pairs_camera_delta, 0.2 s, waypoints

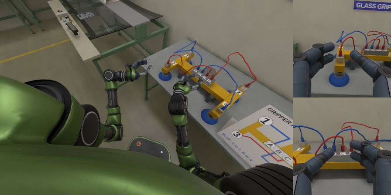R 292 -114 580, 81 -53 26, 59 66 -46, 28, tips 0 -23 145, 12 22 147, -12 22 146. L 3 -209 622, 80 -57 19, 60 72 -36, 28, tips 0 23 145, 12 -22 147, -12 -22 147. Base. Camera 1485, 0 -49 -87

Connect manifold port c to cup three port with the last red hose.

done
